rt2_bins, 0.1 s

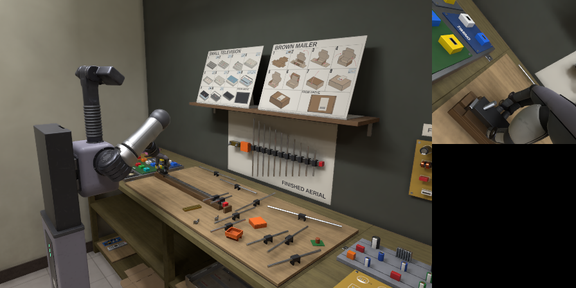R 445 153 60, 0 1 -100, 100 -3 0, 19, tips 12 22 105, 20 53 105, 5 54 105, -8 36 47. Base. Camera -332 -1264 572, 62 75 -22, 77 -63 0

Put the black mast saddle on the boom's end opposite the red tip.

0 128 128 129 128 128 128 238 128 123 129 128 131 129 128 131 129 128 128 128 128 128 128
